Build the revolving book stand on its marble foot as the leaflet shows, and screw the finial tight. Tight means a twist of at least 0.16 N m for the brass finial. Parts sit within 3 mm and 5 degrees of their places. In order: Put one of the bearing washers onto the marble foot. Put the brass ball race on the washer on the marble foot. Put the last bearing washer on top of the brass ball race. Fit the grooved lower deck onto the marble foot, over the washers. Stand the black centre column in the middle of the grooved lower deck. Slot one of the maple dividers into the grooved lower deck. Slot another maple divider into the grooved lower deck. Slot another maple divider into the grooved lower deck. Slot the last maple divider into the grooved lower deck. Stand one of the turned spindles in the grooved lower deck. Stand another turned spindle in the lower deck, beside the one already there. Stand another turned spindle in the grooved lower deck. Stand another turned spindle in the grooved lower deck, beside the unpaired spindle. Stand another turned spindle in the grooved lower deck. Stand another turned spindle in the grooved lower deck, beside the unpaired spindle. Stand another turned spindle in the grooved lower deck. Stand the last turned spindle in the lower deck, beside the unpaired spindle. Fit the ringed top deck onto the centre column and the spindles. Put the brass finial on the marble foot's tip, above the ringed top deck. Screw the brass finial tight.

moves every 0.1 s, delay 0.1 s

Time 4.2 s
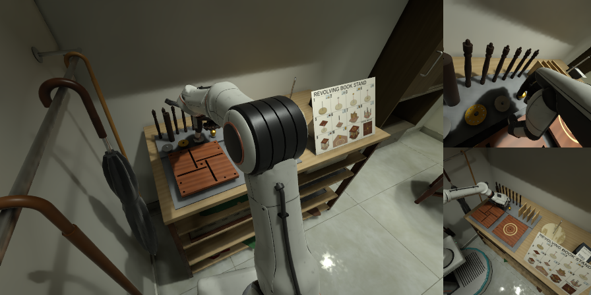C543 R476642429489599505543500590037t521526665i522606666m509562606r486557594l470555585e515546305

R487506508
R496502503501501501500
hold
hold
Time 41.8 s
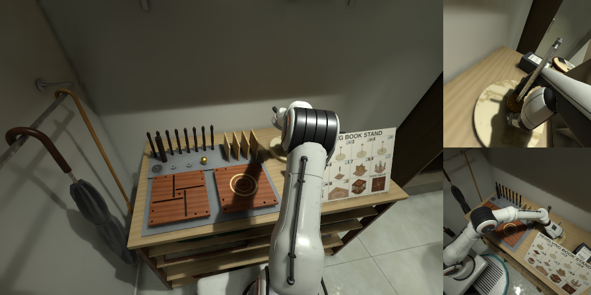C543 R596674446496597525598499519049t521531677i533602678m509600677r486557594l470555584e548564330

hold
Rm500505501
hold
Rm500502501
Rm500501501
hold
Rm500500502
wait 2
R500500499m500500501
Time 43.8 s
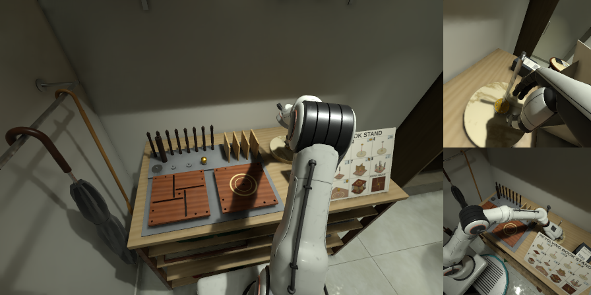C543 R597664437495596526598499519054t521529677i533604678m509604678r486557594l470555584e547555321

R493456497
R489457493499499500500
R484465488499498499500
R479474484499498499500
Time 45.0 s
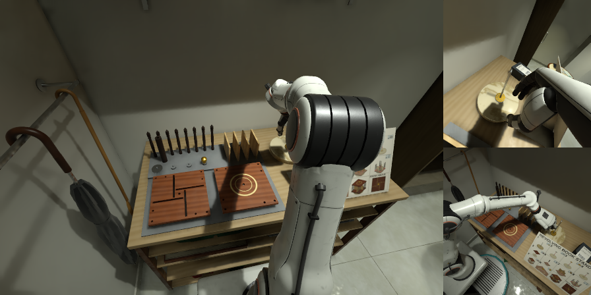C543 R579636426495597523597499526054t521529677i533604678m509604678r486557594l470555584e538542301

hold
hold
R501499499
hold
R501499499
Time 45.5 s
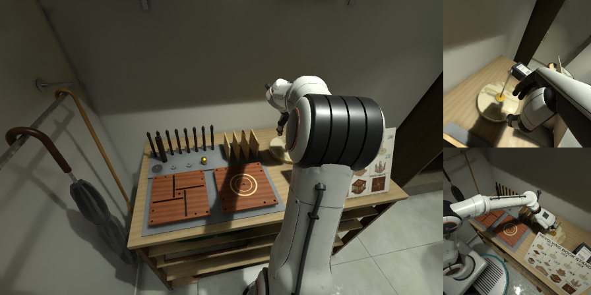C543 R579636426495597522597499526054t521529677i533604678m509604678r486557594l470555584e538542301

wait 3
Rt500498500i500502500m500499499
Rt500489502i498513503m499486492
Rt500474502i494528502m498469471
Rt500464499i491535498m499462445
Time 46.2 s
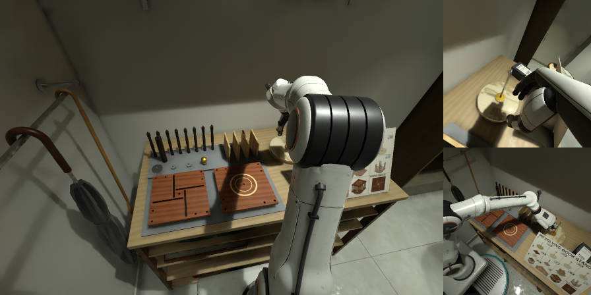C543 R579636426495597522597499526058t521525677i533609679m509600675r486557594l470555584e538542301

Rt501470497i492526496m501476441
Rt500481496i494515496m502492464
Rt500492498m501499487
Rm500500496
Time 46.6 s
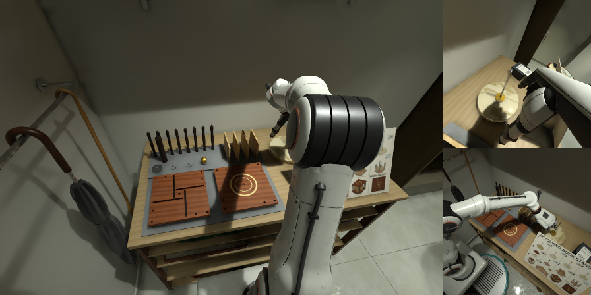C543 R579636426495597522597499526097t521487676i523647677m509562609r486557594l470555584e538542301

Rm500500498
hold
R493500498t500506501i500494501
R479502497500499500500t500511501i500488501
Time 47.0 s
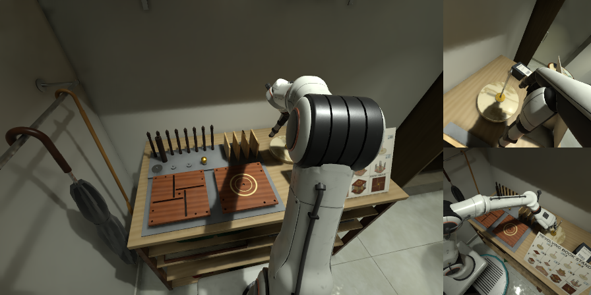C543 R579636426495597522597499526099t521484675i521646677m509562606r486557594l470555584e538542301

R464505496500498500500t500513501i500489500
R453507494499497500500t500513501i500493499
R448508493499497500500t500513500i500492499
R447508493499497500500t500512500i500488500
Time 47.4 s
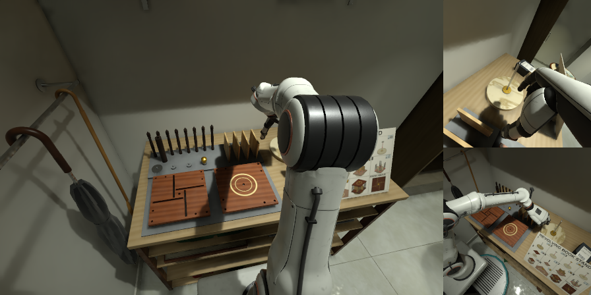C543 R562639424495597522596499529075t521501677i521632678m509562606r486557594l470555584e535541300

R447507493499497500500t500511500i500488500
R447507493499497501500t500511500i500487499
R446507493499496501500t500510499i500488492
R447508493498496501500t500509495i500491490
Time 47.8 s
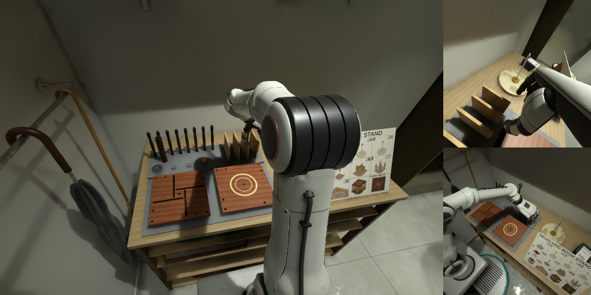C543 R539642421494598521594498533051t521516677i522614677m509562606r486557594l470555584e529541299

R448508493498497501500t500508490i500495491
R447508493498497501500t501503497i500499500m500500499
R448509493499497501500t500503505i500494501m500500497r500500497l500500498
R447509493499496501500t500495506i500500498m500499500r501500500l500500501
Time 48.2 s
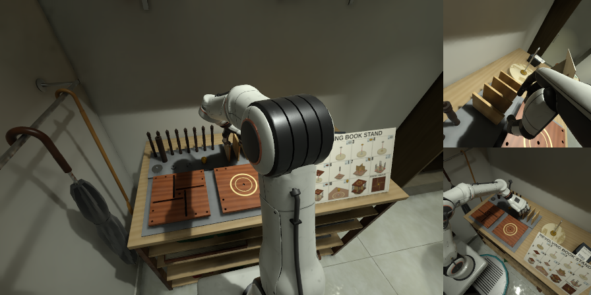C543 R516646418494598519593499537039t522525671i522607669m509562605r486557594l470555584e522542300

R447510493499496501500t500499498m500500501r500500501l500500501
R447510493499497501500t500503491i500503501
R448511493499497501500t500509493i501495500m500500498r500500498l500500498
R449511494499496500500t499500496i500500499m500500501r500500499l501500500
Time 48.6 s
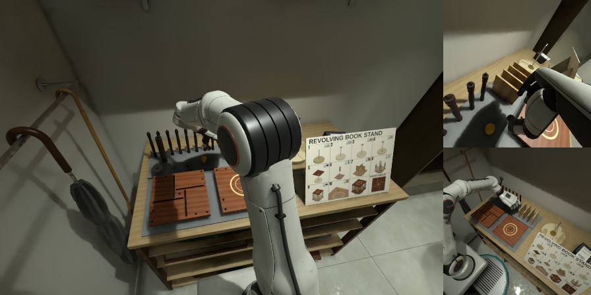C543 R492651415493598518591499541037t522526669i522606668m509562605r486557594l470555585e514545303

R448512494499496501500t499500500i500499499m500500501
R449512494499497501500t500505499i500495499m500500497r500501498l500501498
R450512494499497501500t500499498i500502500m500501500r500500501l500500501
R448513493499497501500t500498497m500500501l500500501
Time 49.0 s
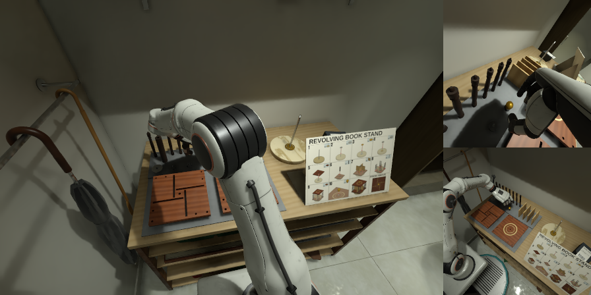C543 R469656413493599516589499545030t522531667i522601666m509562603r486558592l470556583e504550307

R449514494499496501500t500496498
R450514494499496500500
R450514494499496501500
R449515494499496501500
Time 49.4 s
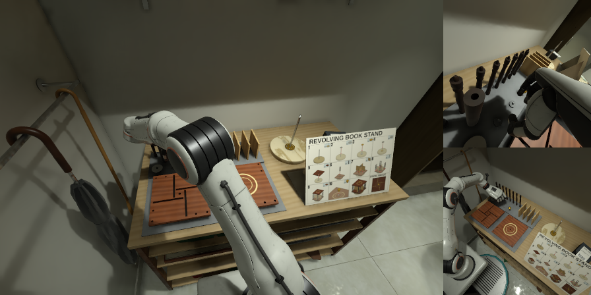C543 R447663410494599514587499549037t522527665i522607666m509562605r486557594l470556585e492559311

R451514494499497501500
R454513494499497501500
R461510496500497501500
R472507497500497501500
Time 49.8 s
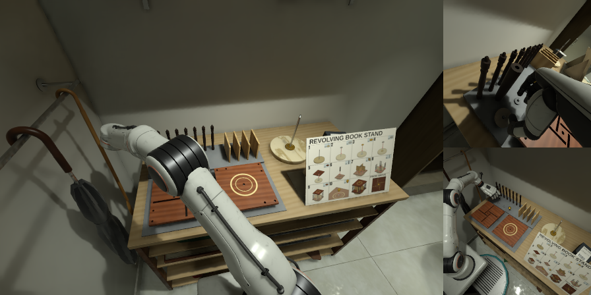C543 R425669407493599512585499553037t522526665i522607666m509562605r486557594l470556585e479572313

R483503498
R495500499
hold
hold
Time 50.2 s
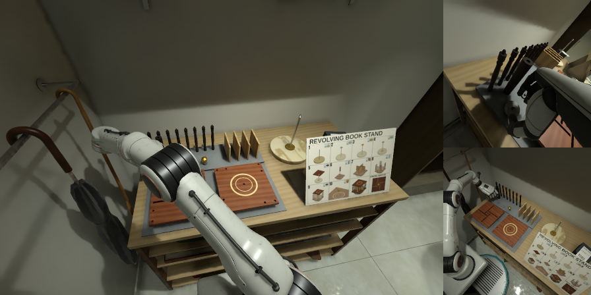C543 R419671407493599512584500555037t522526665i522607666m509562605r486557594l470556585e475578314

hold
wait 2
R502499500
hold
hold
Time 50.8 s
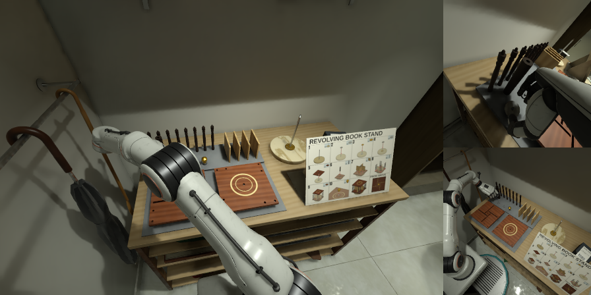C543 R419671407492599512584500555037t522526665i522607666m509562605r486557594l470556585e475577314

hold
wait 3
R501509499
R501519499
R502523499
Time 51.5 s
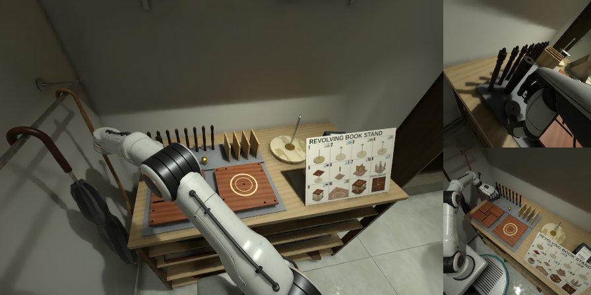C543 R419674407492599511584500555037t522526665i522607666m509562605r486557594l470556585e475578314

R501516500t500502496i500498496
R501511500t500503499i500497500m500500499r500500499l500500499
R501507499t500501498i500499498m499500500r499500500l501500500
Rt500500499i500500498m500500501r500500501
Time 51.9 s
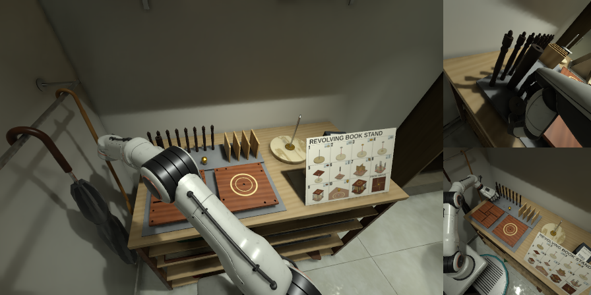C543 R419681407492599512584500555033t522529662i522604665m509562605r486557593l470556584e473581315

Rt500499499m500500501r500500501
hold
Rt501504494i501495494
hold
Rt501504495i501496496
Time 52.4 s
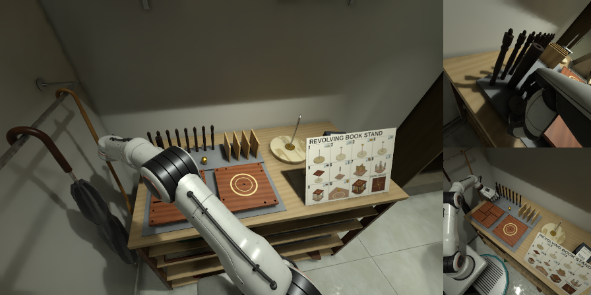C543 R419681407492599511584500555032t522530659i522603660m509562606r486557594l470556585e473581315

Rt501502498i501497499
Rt501502500i501495500
Rt500502500i500495500
Rt500499502i500499500
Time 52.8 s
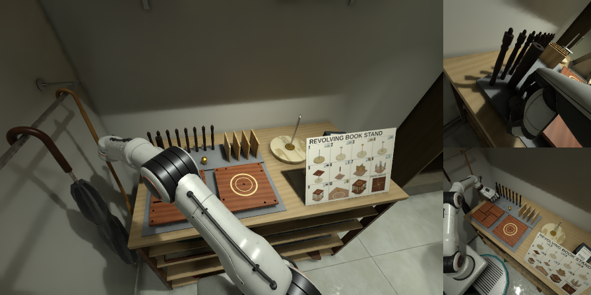C543 R419681407492599512584500555025t524533655i524598657m509562606r486557594l470556585e473582315

Rt499502500i500498498m500500498r500500498l500500498
Rt500503500i501497498m500499495r500500496l500500496
Rr500500496
Rt501505498i501494499m500500495r500500496l501500496
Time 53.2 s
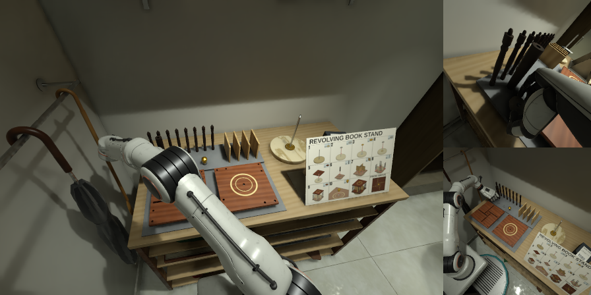C543 R419681407492599512584500555025t523533656i524597656m509562603r486557592l470556583e473581315

Rm500500495r500500496l501501496
Rt501506497i501493498r500501496
Rt500507497m501500496r500501496l500501497
Rm501500496r500501496l500501497
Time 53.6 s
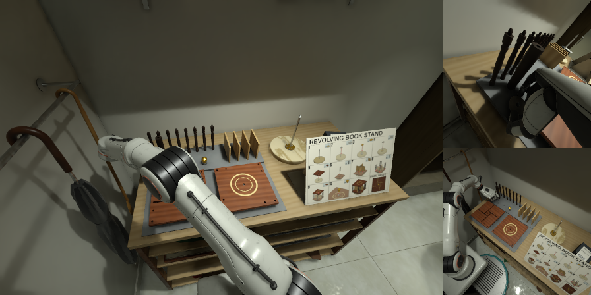C543 R419681407492599512584500555025t524533655i524597657m509561597r486557587l470557578e473581315

R501498500t500507498m500500496r500501496l500501497
R501496500m500501496l500501497
R501492499r499502498l500501498
R501488499
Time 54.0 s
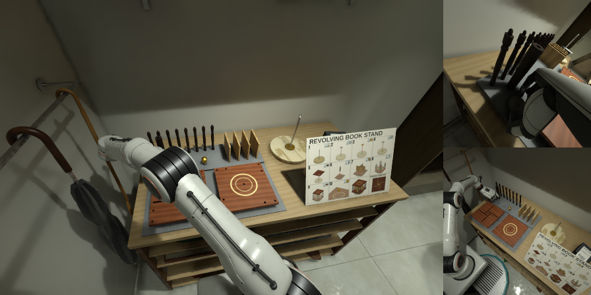C543 R419681407492599512584500555025t524533655i524597657m509562592r486558582l470558574e473581315

R501483499m500502498r499502498l500501499
R502477499
R508473500
R517472502
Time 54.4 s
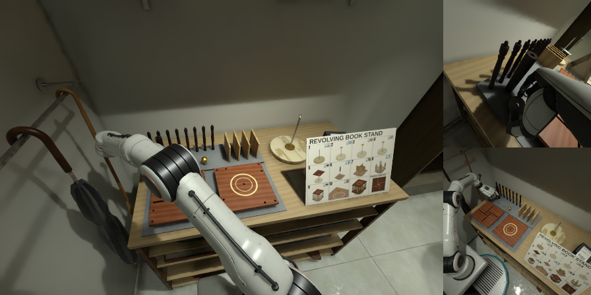C543 R419674407492599512584500555026t524533655i524597657m509564589r486560580l469559573e475578314

R528474504500501499500
R538476507
R545478507500502500500
R550480508499503500500
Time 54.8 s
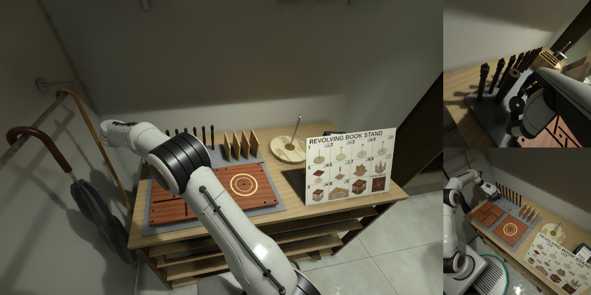C543 R430663409493599512584500554026t524533655i524597657m509564589r486560580l469559572e482568313

R551481507499503500500
R552483507500504499500
R553484507500505499500
R553485507500505499500
